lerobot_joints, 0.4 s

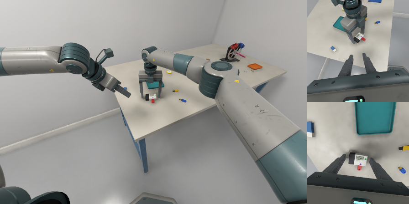R joints 90 -9 -96 47 -84 87 -135, 693 125 820, -5 0 -100, 19 -98 0, 96. L joints 109 62 -101 134 -103 63 -135, 552 226 949, 46 -28 -84, -52 -85 0, 38. Torso joints 596. Camera 136 16 1324, 70 12 -70, 16 -99 0
{"right_j1.pos": 89.8, "right_j2.pos": -9.3, "right_j3.pos": -95.9, "right_j4.pos": 47.1, "right_j5.pos": -84.1, "right_j6.pos": 87.0, "right_j7.pos": -134.6, "right_grip.pos": 75, "left_j1.pos": 108.5, "left_j2.pos": 62.3, "left_j3.pos": -101.3, "left_j4.pos": 134.2, "left_j5.pos": -103.1, "left_j6.pos": 63.4, "left_j7.pos": -134.9, "left_grip.pos": 30, "t1.pos": 595.8}

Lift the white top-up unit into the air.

{"right_j1.pos": 89.4, "right_j2.pos": -9.5, "right_j3.pos": -96.2, "right_j4.pos": 46.6, "right_j5.pos": -84.3, "right_j6.pos": 86.8, "right_j7.pos": -134.8, "right_grip.pos": 75, "left_j1.pos": 108.5, "left_j2.pos": 62.3, "left_j3.pos": -101.3, "left_j4.pos": 134.2, "left_j5.pos": -103.1, "left_j6.pos": 63.4, "left_j7.pos": -134.9, "left_grip.pos": 30, "t1.pos": 595.8}
